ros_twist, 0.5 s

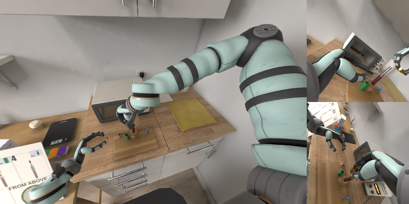R 396 -8 326, -1 -1 -100, 77 64 -1, 13, tips 12 26 105, 19 53 104, 4 50 101. L 401 110 249, 26 -96 -6, -97 -26 0, 33, tips 13 -16 104, 18 -62 106, 4 -62 105. Base. Camera 113 -25 673, 71 -24 -66, -30 -95 2

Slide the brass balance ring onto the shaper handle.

right_twist: {linear: {x: 0.076, y: -0.036, z: 0.011}, angular: {x: 0.00, y: 0.00, z: 0.00}}
right_gripper: {position: 0.000}
right_thumb: {thumb_x: 0.000, thumb_y: 0.000, thumb_z: 0.000}
right_index: {index_x: 0.000, index_y: 0.000, index_z: 0.000}
right_middle: {middle_x: 0.000, middle_y: 0.000, middle_z: 0.000}
left_twist: {linear: {x: 0.001, y: -0.001, z: 0.000}, angular: {x: 0.00, y: 0.00, z: 0.00}}
left_gripper: {position: 0.033}
left_thumb: {thumb_x: 0.000, thumb_y: 0.000, thumb_z: 0.000}
left_index: {index_x: 0.000, index_y: 0.000, index_z: 0.000}
left_middle: {middle_x: 0.000, middle_y: 0.000, middle_z: 0.000}
cmd_vel: {linear: {x: 0.000, y: 0.000}, angular: {z: 0.000}}
